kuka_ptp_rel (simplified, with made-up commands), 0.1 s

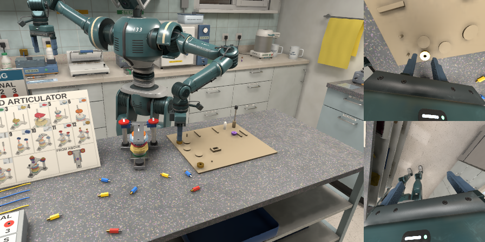R joints -23 123 37 114 -58 86 -140, 375 -300 341, 0 0 -100, 0 -100 0, 110. L joints 53 80 -75 108 -103 71 143, 364 412 48, -1 0 -100, 91 41 -1, 37. Torso joints 502. Base. Camera 1299 813 600, -83 -35 -43, -40 92 3

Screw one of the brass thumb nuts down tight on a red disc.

L: PTP_REL {A1 -0.52, A2 -0.75, A3 -0.39, A4 -0.89, A5 -0.81, A6 -0.34, A7 -1.38}
